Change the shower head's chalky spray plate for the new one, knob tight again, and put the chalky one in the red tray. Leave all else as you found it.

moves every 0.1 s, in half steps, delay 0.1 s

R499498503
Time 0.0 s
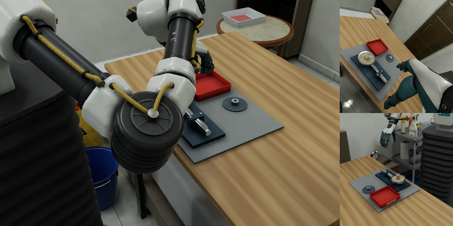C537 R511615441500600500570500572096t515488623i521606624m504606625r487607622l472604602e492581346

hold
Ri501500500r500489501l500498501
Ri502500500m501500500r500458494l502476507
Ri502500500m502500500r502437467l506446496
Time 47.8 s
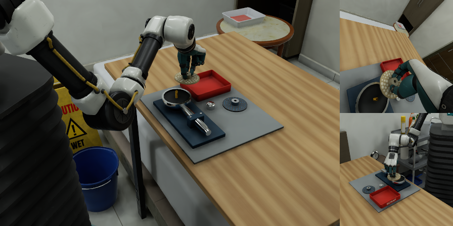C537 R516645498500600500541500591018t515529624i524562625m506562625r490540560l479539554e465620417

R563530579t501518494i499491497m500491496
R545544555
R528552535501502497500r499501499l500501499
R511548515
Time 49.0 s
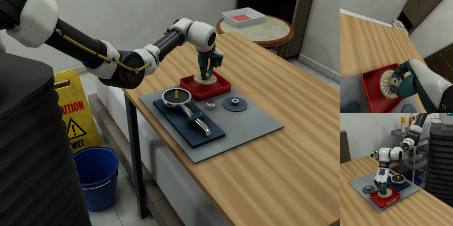C537 R534659520500600500541500591018t515529624i524562625m506562626r490543556l478542550e469608441

hold
R497494497
hold
hold
hold
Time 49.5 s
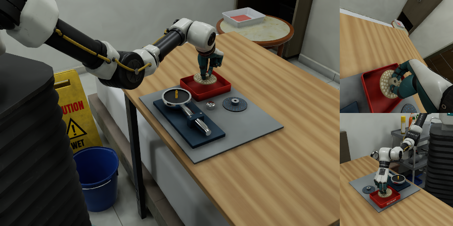C537 R534659520500600500541500591018t515529624i524562625m506562626r490543556l478542550e469608440

R497518497
R497538497
R495544497
R496532501
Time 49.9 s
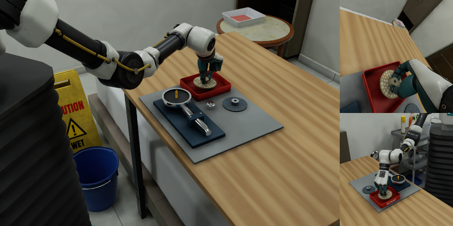C537 R534664519500600500541500591018t515529624i524562625m506562626r490543556l478542550e469608441

R496520499
R497510499
hold
hold
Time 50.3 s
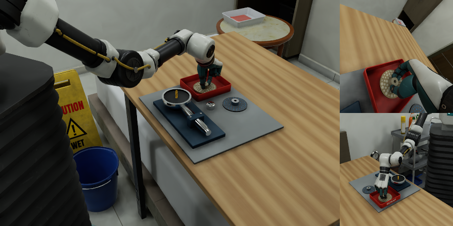C537 R534668519500600500541500591018t515529624i524562625m506562625r490543556l478542550e468608442

hold
R497498499500504500500t499510497i499496499m500495498
R497496499500508500500t500503500i500499500m500498500
R497492499t500499500i500501500m500501500
R497486499t500497500i500503500m500503500
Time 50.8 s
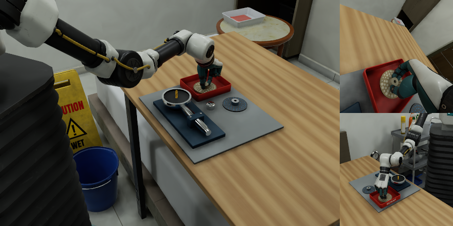C537 R534668519500600500543500590019t515528624i524562625m506562625r490543556l478542550e468608442

R497468499t500496500i500505500m500505500
R504450492t500488499i500513500m500516499r500498504l500499503
R532442462500498500500t500491500m500512500
R563450427t500495500r500498507l501498506
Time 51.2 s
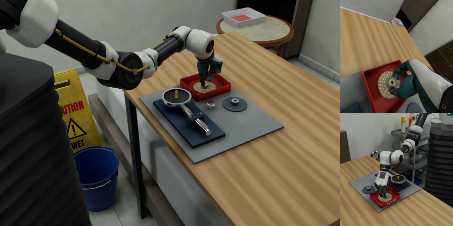C537 R534663519500600500544500590031t515522624i524568625m506569625r490543556l478541551e468609440

R585468406500498500500r500500504l501499503
R587488403500498500500r500500504l501498503
R574498416500498500500r500500502l501499503
R555502436500498500500r500500502
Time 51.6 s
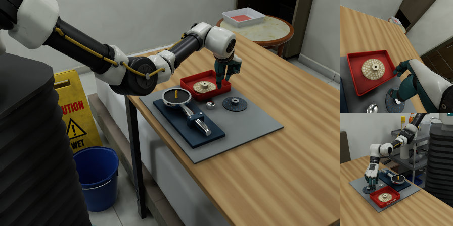C537 R547657505500600500543500590044t515517624i524576625m506576625r490541562l479540556e479607429

R532504461500498500500r500500502
R516504478500498500500l500500501
R505502490r500499501
R501500496
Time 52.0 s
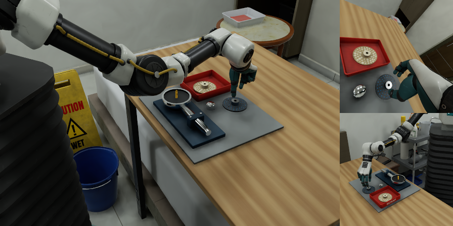C537 R558659493500600500542500591044t515517624i524576625m506576625r490541565l479539559e484603424

hold
hold
R497496499
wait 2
R494516500t500502500m500499500
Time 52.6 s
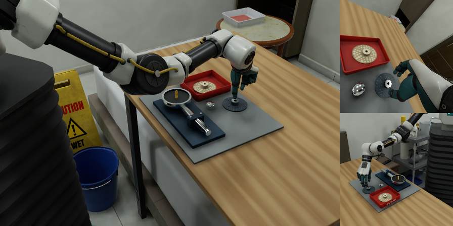C537 R558660492500600500541500591044t515517624i524576625m506576625r490540566l479538559e485603424

R493536498t501508499i499497500m500496499r500500499l500501499
R493542498t500505500i499496501m500495500r500500501l500501501
R495534497t500504500m500495500
R496522499t500503500i500496500m500496500r500500501l500500501
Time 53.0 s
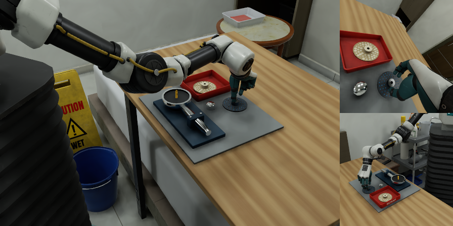C537 R558665492500600500541500591038t515521624i524575625m506574625r490540565l479539559e484603427

R496510499t500503500i500494500m500495500
Rt500503500i500494500m500495500
R495498497t500503500i500495500m500495500
Rt500503500i500494500m500495500
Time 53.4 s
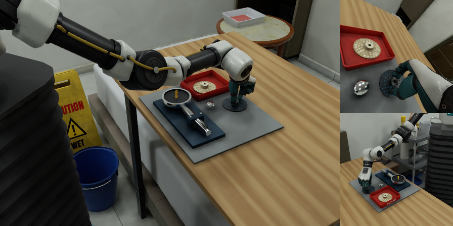C537 R558669493500600500541500591029t515525624i523569626m506568625r490540567l478539560e484602428

Rt500504500i500494500m501495500
Rt500499500i500494500m501495500
R497490499t500502499i500498499m500499499
R497482499t501510497i499496498m499497498r500500498l501500498
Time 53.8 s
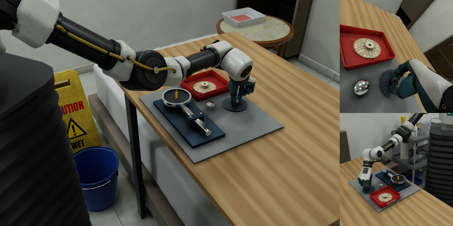C537 R558670492500600500541500591021t515527625i524562626m507562626r490540567l478539560e484602428

R495456497t502519495i499494497m499495497r500500497
R493420498t502519494i499492497m500493497r500500497l501500497
R478400497t501517495i499491497r500500497
R450408495m500492497r500500497l501500497
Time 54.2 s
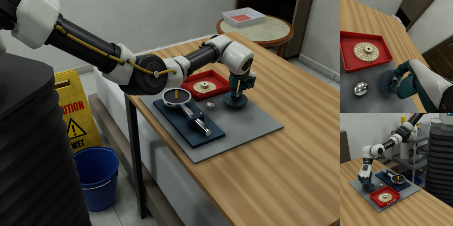C537 R557662492500600500541500591018t516529624i524562625m506562625r490540564l479539558e484604424

R424426493500498500500i498490497r500500497
R398446488r500500497l500500498
R374468488r500500497l500500498
R355486485
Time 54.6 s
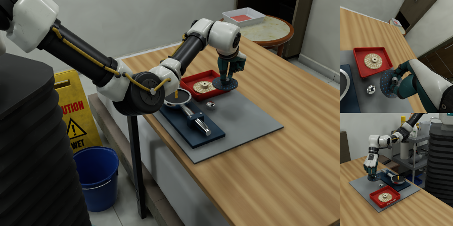C537 R544646491501600500541499591018t515529624i524562625m506562625r490540561l479539555e481610411

R351496487t502517495r500501497l500501498
R370504487
R394510490
R429512493
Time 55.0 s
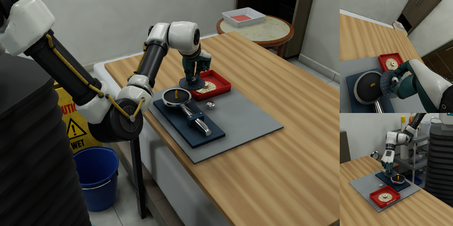C537 R516645488501600500541499591018t515529624i524562625m506562625r490541557l479540552e468620400

R457512497r499501499l500501499
R481508500
R492506501
R496502501r500502499
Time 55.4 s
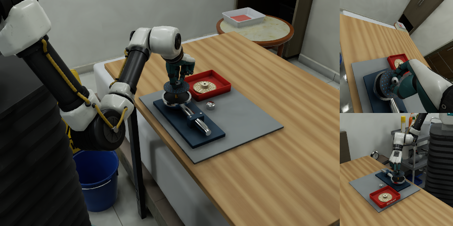C537 R506648487501600500541500591018t515529624i524562625m506562625r490541556l478541551e459624399

R496500501
hold
hold
hold
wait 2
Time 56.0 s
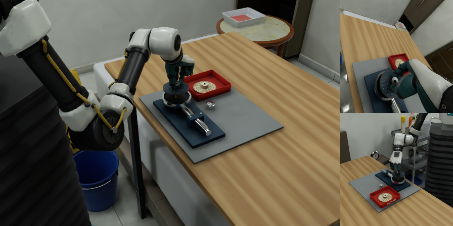C537 R506648487500600500541500591018t515529624i524562625m506562625r490543556l478541551e459625399

R499498503
hold
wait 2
R500502500
R500508500t503517495
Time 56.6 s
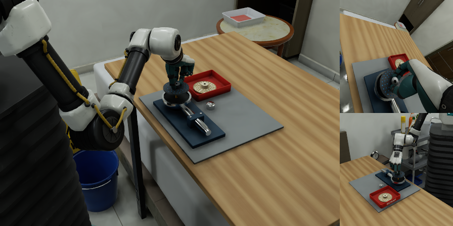C537 R506649488500600500541500591018t515529624i524562625m506562625r490543556l478541551e459625400

R499512498
R497510499
R498504501
R498500501
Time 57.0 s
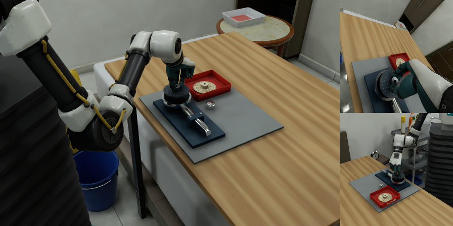C537 R506651487500600500541500591018t516529624i524562625m506562625r490543556l478541551e458625399

hold
hold
R498508501
R498522501
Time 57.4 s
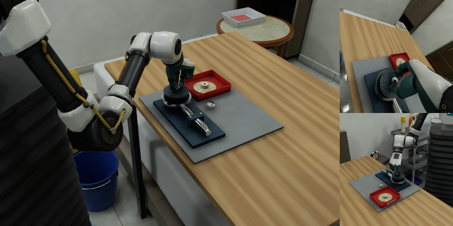C537 R506651487500600500541500591018t516529624i524562625m506562625r490543556l478541551e458625399

R498526501
R498522501
R496514501
R496508501
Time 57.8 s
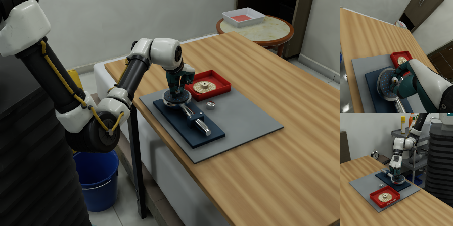C537 R507656488500600500541500591018t516529624i524562625m506562625r490543556l478541551e456626399

R498502501
hold
hold
R498498501500496500500t501513497i499493498m500494498
R498496501500492500500t500504499i500498499m500498499
